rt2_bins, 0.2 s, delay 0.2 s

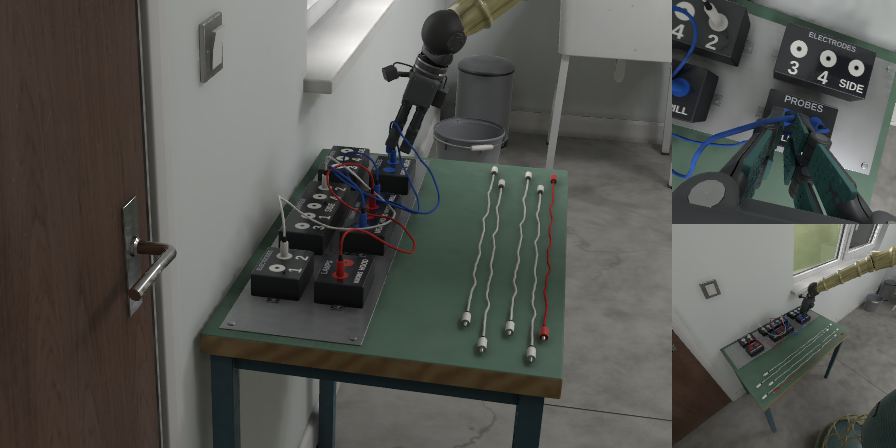R 822 -425 109, 31 -4 -95, -15 -99 0, 12. Camera 845 1581 802, 5 -91 -40, -100 -6 2

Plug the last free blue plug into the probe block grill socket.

0 128 128 128 128 128 128 255
